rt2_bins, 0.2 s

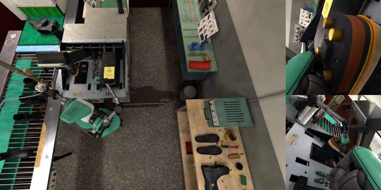R 451 70 1194, 6 25 -97, -26 94 23, 0, tips 21 44 80, 18 47 124, 6 44 74, -10 40 66, -22 39 59. L 503 615 987, 47 27 -84, -56 83 -4, 84, tips 18 4 124, 22 -95 126, 5 -95 125, -12 -90 122, -27 -92 108. Base. Camera 280 -631 2448, 24 13 -96, 51 -86 1

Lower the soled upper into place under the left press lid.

0 128 128 128 128 128 128 255 128 128 128 128 128 128 128 128 128 128 128 128 128 128 128 127 128 128 132 124 128 72 128 128 128 128 128 128 128 128 128 128 128 128 128 128 128 128 128 128
